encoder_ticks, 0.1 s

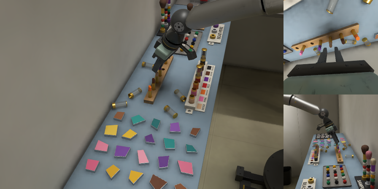R joints -41 59 -46 73 38 42 10, 741 159 90, 39 -10 -91, 26 97 0, 25. Torso joints 495. Base. Camera 500 1000 689, 26 -72 -64, -95 -32 -3
1582,2718,1528,2875,2482,2520,2159,25,495,0,0,2048

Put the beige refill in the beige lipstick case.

1584,2724,1533,2875,2484,2514,2159,25,495,0,0,2048
